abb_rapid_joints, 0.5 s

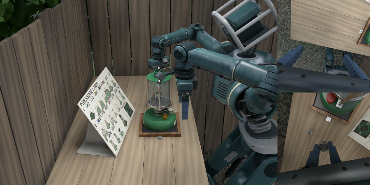R joints 117 68 -108 116 -78 91 -77, 392 -301 184, 0 0 -100, 82 57 0, 25. L joints -8 126 37 119 -46 93 -135, 314 273 332, 0 0 -100, 0 -100 0, 110. Torso joints 350. Base. Camera 413 1234 881, 5 -89 -45, -100 -4 -4
T_ROB_R: MoveAbsJ [116.8,67.6,-108.4,116.4,-78.1,91.2,-77.2], vmax, fine, tool0;
T_ROB_R: g_MoveTo 24.5;
T_ROB_L: MoveAbsJ [-7.8,125.9,37.0,119.2,-46.3,92.6,-135.3], vmax, fine, tool0;
T_ROB_L: g_MoveTo 110.0;
Set_torso [350.0];
Set_base [0.0,0.0,0.0];

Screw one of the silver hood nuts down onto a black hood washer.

T_ROB_R: MoveAbsJ [126.9,58.9,-100.9,107.9,-65.3,103.5,-81.7], vmax, fine, tool0;
T_ROB_R: g_MoveTo 12.6;
T_ROB_L: MoveAbsJ [-7.8,125.8,37.0,119.3,-46.4,92.5,-135.3], vmax, fine, tool0;
